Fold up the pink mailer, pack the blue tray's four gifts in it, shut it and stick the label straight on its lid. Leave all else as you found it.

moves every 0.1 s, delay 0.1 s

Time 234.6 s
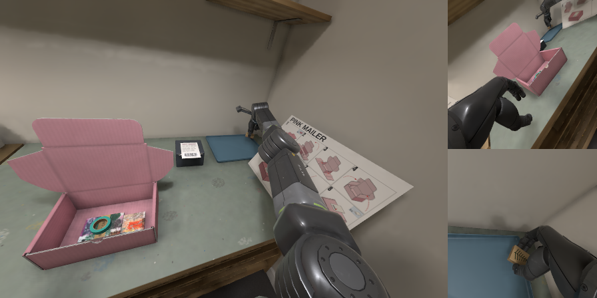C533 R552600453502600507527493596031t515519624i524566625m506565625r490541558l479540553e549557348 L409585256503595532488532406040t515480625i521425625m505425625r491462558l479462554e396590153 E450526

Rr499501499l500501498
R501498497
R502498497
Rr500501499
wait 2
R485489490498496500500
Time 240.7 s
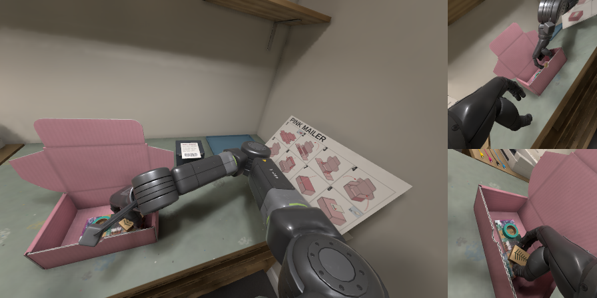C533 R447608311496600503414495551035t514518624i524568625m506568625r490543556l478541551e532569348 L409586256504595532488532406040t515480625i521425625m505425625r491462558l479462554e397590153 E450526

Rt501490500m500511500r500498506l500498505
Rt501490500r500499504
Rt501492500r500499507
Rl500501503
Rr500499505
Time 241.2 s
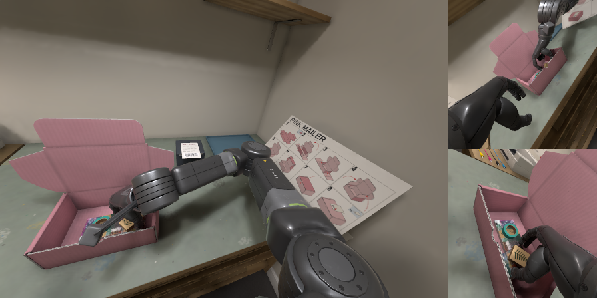C533 R447608311496600503414495551054t515510624i524579625m506579625r490541561l478539555e532569348 L409586256504595532488532406040t515480625i521425625m505425625r491462558l479462554e397590153 E450526

R501494499r500500502l500500503
R501484499t500498501
R501474499t500503501l501500501
R502471499t500506500l501500501
R502469498t500507500
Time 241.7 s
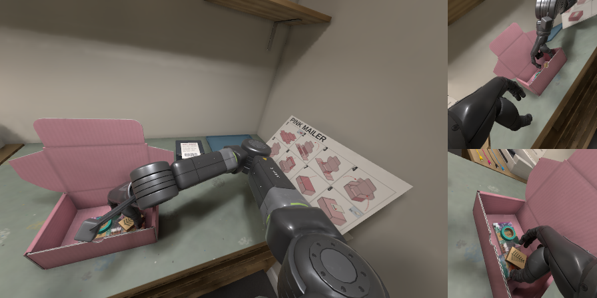C533 R447602311496600503414495551057t515507625i524579625m506580625r490540566l478540559e531567348 L409586256504595532488532406040t515480625i521425625m505425625r491462558l479462554e397590153 E450526

R501470498l500499501e495482501
R501478498
R501488499
hold
hold
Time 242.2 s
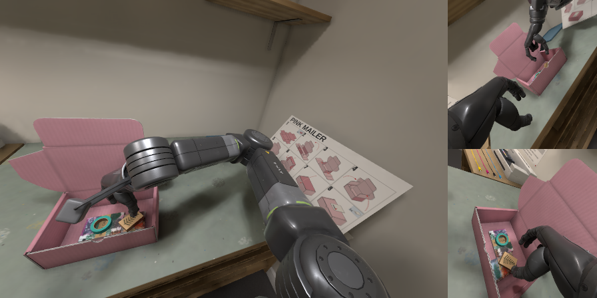C533 R448590310496600503414495551050t515514625i524579625m506580625r490540566l478539560e529560348 L410585256504595532488532406040t515480625i521425625m505425625r491462558l479462554e397590153 E450526

hold
hold
R501500500
R501501501
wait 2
R501499500
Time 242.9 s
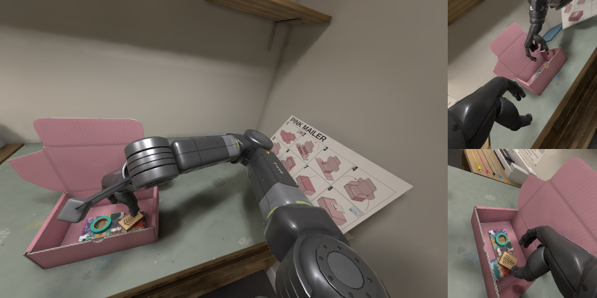C533 R448591311496600503414495551050t515514625i524579625m506580625r490540566l478539560e530560348 L410585256504595532488532406040t515480625i521425625m505425625r491462558l479462554e397590153 E450526

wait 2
R501496500 L501496499
R501490499500500501500e499503497 L502490499e502490498
R501482499501500501500e500501494 L502482499501500501500e504481497
R502475499e500495492 L502475499e505475497
R502472499e499491492 L502472499e504474500
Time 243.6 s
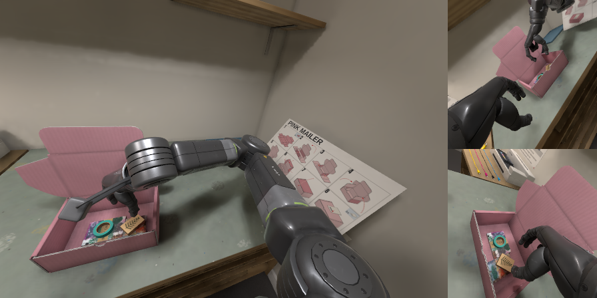C532 R446590312495600503414494551050t515514625i524579625m506580625r490540566l478539560e527565349 L407585257503594533488533406040t515480625i521425625m505425625r491462558l479462554e395591154 E450526

R501473499e500489492 L501473500e504474501
R500475500e501487492 L500475500e504475500
R500478500e502486493 L500478500e505477499
R501479500e503486493 L501479500e505477498
R501479500e503486493 L501479500e505477498
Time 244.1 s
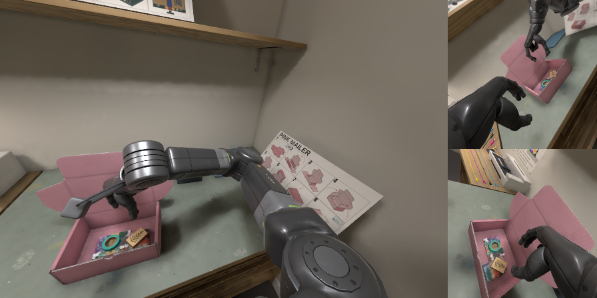C530 R439591318495600503414494550050t515514625i524579625m506580625r490540566l478539560e520573351 L401586262503594533488533406040t515480625i521425625m505425625r491462558l479462554e391591159 E450526

R501478500e502486493 L501479500e505477499
R500479500e501487493 L500479500e504478499
R500480500e500489493 L500480500e504478500
R500484500e501492492 L500483500499500500500e504480499
R501489500499500500500e501497492 L500488500e505484498
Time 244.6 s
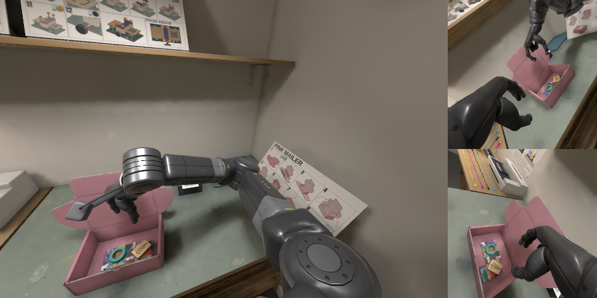C528 R433593322495600503414494550050t515514625i524579625m506580625r490540566l478539560e516578351 L396588266503594533488533406040t515480625i521425625m505425625r491462558l479462554e389592163 E450526

R501496500e500503494 L501495500
Re499505497
L501500500500500499500
hold
hold
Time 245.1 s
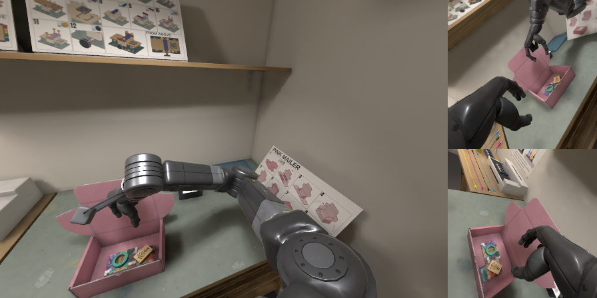C528 R432596323495600502414495550050t515514625i524579625m506580625r490540566l478539560e515583350 L394591268504595532489532406040t515480625i521425625m505425625r491462558l479462554e389592163 E450526

hold
B500503495
B501509484
B502517470
B503525457
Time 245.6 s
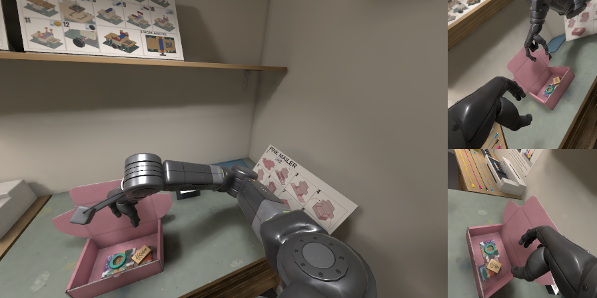C528 R432596323495600502414495550050t515514625i524579625m506580625r490540566l478539560e513583350 L394590267503595532489532406040t515480625i521425625m505425625r491462558l479462554e389592162 E450526

B504532445
B505537437
B505540432
B506542428
B506542427
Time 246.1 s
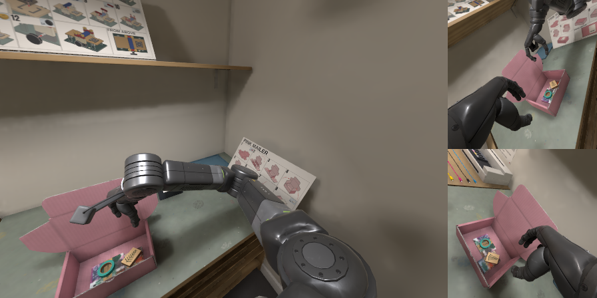C528 R432596323495600502414495550050t515514625i524579625m506580625r490540566l478539560e513583352 L394591268504595532489532406040t515480625i521425625m505425625r491462558l479462554e392592162 E450526

B506539431
B505537436
B504532445
B503526455
B503518468
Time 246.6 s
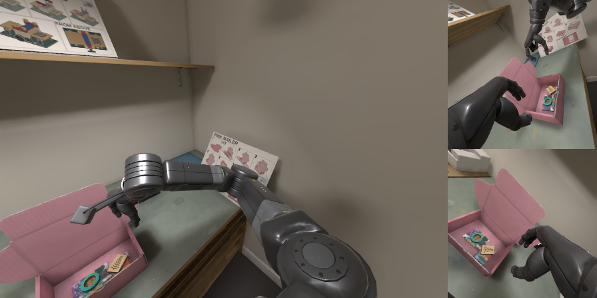C528 R432596323495600503414495550050t515514625i524579625m506580625r490540566l478539560e514583352 L394591268504595532489532406040t515480625i521425625m505425625r491462558l479462554e391592163 E450526

R502499502500500500500 B501510482
R502499502
hold
hold
hold
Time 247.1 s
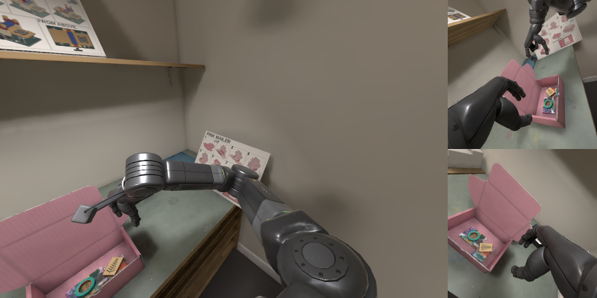C528 R432596323495600502414495550050t515514625i524579625m506580625r490540566l478539560e515583350 L394590268503595532489532406040t515480625i521425625m505425625r491462558l479462554e388592163 E450526

hold
hold
hold
hold
E501500
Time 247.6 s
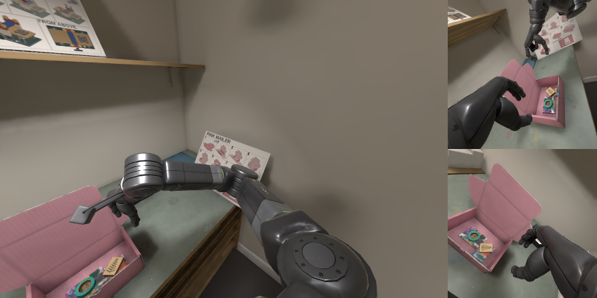C528 R432596323496600503414495550050t515514625i524579625m506580625r490540566l478539560e515583350 L394591268504595532489532406040t515480625i521425625m505425625r491462558l479462554e389592163 E450526

E515505
E543513
E577524
E606533
E625538
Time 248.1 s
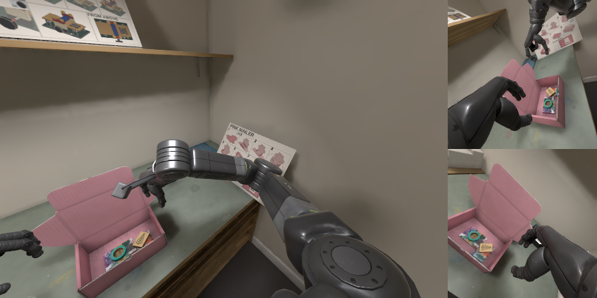C532 R453594335496600503426495567050t515514625i524579625m506580625r490540566l478539560e539581344 L404589288510595531470532410040t515480625i521425625m505425625r491462558l479462554e378591187 E461530

E628539
E615535
E588527
E552516
hold
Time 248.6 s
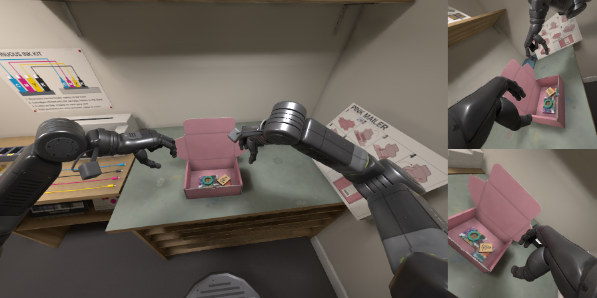C543 R521590343499600505477495597050t515514625i524579625m506580625r490540566l478539560e598577301 L455585332526595519424532444040t515480625i521425625m505425625r491462558l479462554e375587265 E496541

hold
hold
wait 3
Lt501500500i500499500
Lt519491500i501489500m499494501r499501502
Lt542473492i503464495m499472503r499503519l500502507
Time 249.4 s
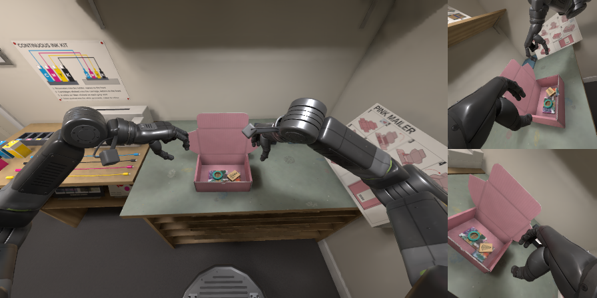C544 R527590341499600505483495598050t515514625i524579625m506580625r490540566l478539560e601577296 L461585334527595518421532448040t516480625i521424625m505425625r491462558l479462554e377586271 E499542

Lt550452476i505443480m499447496r497477554l497494533
Lt533439460i505448474m500436480r492421555l488457549
Lt502441457m501452475r493397522l484419527
Lt487461471r495421490l484426502
Lt488482487i500496496l489459485
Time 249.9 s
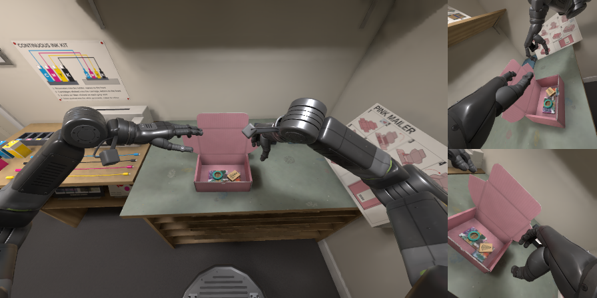C544 R527590341499600505483495598050t515514625i524579625m506580625r490540566l478539560e601577296 L461585334527595518421532448036t568407581i527360601m504352608r483378615l467405603e377586271 E499542

Lt494499502i501503503m500509508r500495496l498490493
Lt495509511i502510509m500559523r502531515l500509506
Lt488516516i502523518m501602497r505583505l506550513
Lt479519515i501526517m501594453r507595462l514576487
Lt481514508m499550439r506562442l514564459
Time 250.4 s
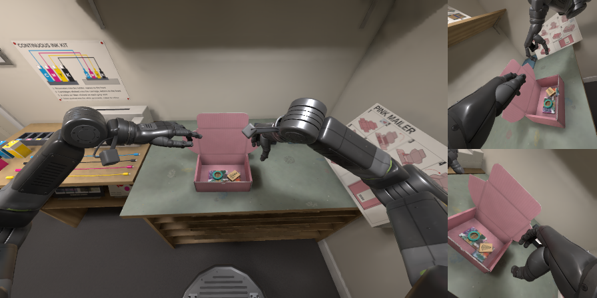C544 R527590341499600505483495598050t515514625i524579625m506580625r490540566l478539560e601577296 L461585334527595518421532448000t550410589i529374613m507433618r486423619l465415605e377586271 E499542

Lt486508504i500511505m499510461r503519454l512529453
Lt495503500i500504502m501500488r500501484l504503475
Lt498503501m500500496r500500494l501500491
Rt500501500i500501500 Lr500499495l501500497
Rt518510500i501511500m500505501r500500502 Lt500502500
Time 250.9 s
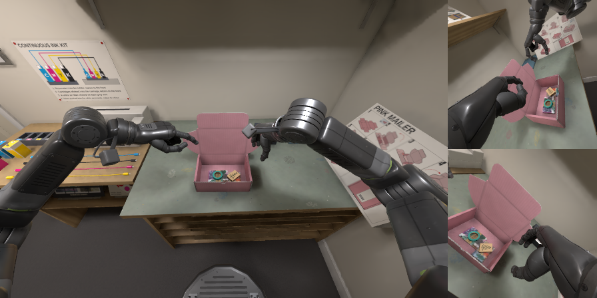C544 R527590341499600505483495598050t515514625i524579625m506580625r490540566l478539560e601577296 L461585334527595518421532448000t533421594i529390621m505460565r490463561l478463556e377586271 E499542

Rt544531492i502532494m500519502r499499517l500499507
Rt552553475i502550482m499551493r496527549l496511532
Rt533567459i502550474m498558484r492579545l486548543
Rt497564456m498549476r493599514l479578520
Rt483541470l485567497
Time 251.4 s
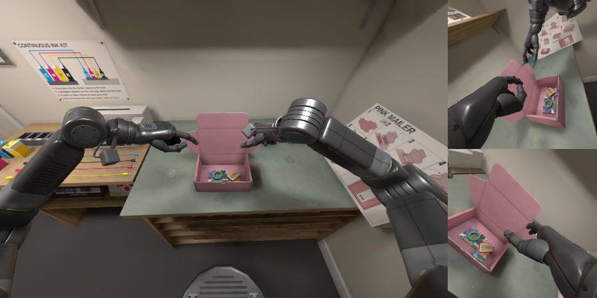C544 R527590341499600505483495598045t574575594i526635605m505636617r484590621l470565603e601577296 L461585334527595518421532448000t533422594i529390621m505460564r490462559l479463555e377586271 E499542

Rt488515490i500503496l492533486
Rt497499503i500496504m500491507r501504497l499508493
Rt497490513i501486513m500441523r502474514l501491506
Rt488484517i502479517m501398497r505420509l509455513
Rt478481515i502476516m501406454r507403468l517425488
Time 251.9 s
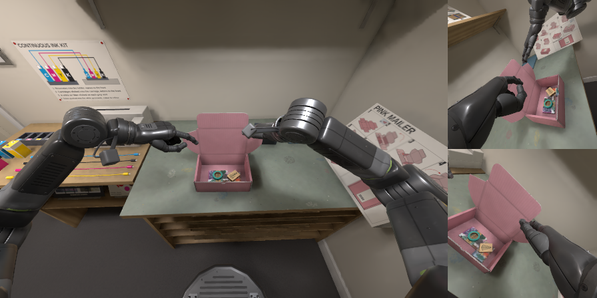C544 R527590341499600505483495598012t557597583i527633608m504614625r484622614l460610595e601577296 L461585334527595518421532448000t533422594i529390621m505460564r490462559l479463555e377586271 E499542

Rt479487508i501485509m502450439r506431443l516435458
Rt486494502i500490505l514469455
Rt494498499i500495502
Rt499497500m500500496r500500494l501500494
R502500500501499501500i500498501r500502495l500501495 L502501499500501501500
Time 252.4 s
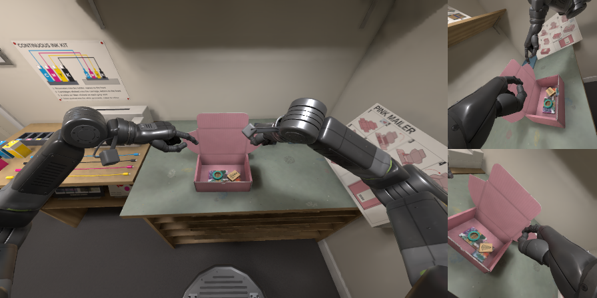C544 R527590341499600505483495598000t533581594i529611621m505540565r491536563l478537558e601577296 L461585334527595518421532448000t533422594i529390621m505460564r490462559l479463555e377586271 E499542

R510506502505494503500 L509510500500506506500
R519511504509489505500r500501498l500500498 L516520501500511510500
R525514505511487506500t499499500l500500499 L521524502500514512500
R525513505511486506500 L521525501499514513500
R523513505511486506500 L520524501499514513500
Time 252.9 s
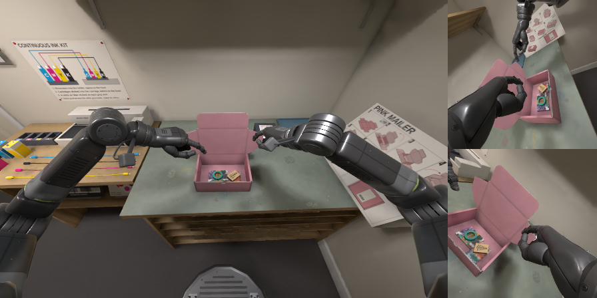C544 R534595344491598516469481593000t533578594i529610622m505540564r491538559l478537554e612580284 L466593335516598514410520461000t533422594i529390621m505460564r490462559l479463555e382588278 E499542

R522514505512486507500 L519524501500514512500
R523514505512486507500 L519525501500514512500
R522513505511486507500 L519525501500514512500
R522513506511486507500 L519524501500514512500
R521514506511486506500 L517525503500513512500
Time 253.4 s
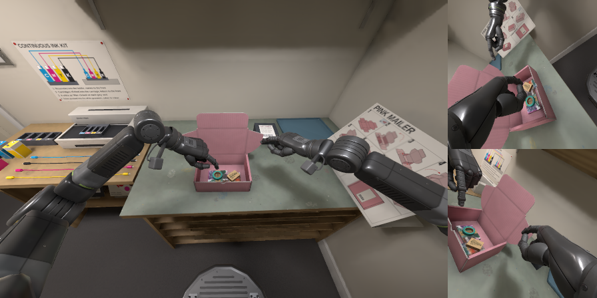C544 R545602348474591531450460577000t532578594i529610622m505540564r491538559l478537554e626578262 L476607336497599511401498486000t533422594i529390621m505460564r490462559l479463555e394589289 E499542

R519511505510489505500 L514523507500509508500
R516509505508491505500 L511522511500505505500
R514508506508491504500 L508522512500503503500
R512510511508489505500e491531498 L505526510500502502500
R510512516508487507500e481549504 L503532507
